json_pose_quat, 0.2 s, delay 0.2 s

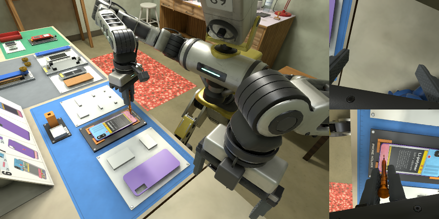R 351 -163 97, 0 0 -100, 98 22 0, 13. L 450 250 177, 0 0 -100, 0 100 0, 110. Base. Camera 661 275 523, -56 -49 -66, -68 73 4
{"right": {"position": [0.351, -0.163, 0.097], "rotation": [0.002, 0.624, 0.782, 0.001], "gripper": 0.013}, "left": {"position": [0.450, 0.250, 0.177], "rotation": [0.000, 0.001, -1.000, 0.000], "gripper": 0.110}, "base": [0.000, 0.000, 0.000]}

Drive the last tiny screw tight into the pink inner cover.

{"right": {"position": [0.350, -0.163, 0.095], "rotation": [0.002, 0.901, 0.435, 0.001], "gripper": 0.000}}
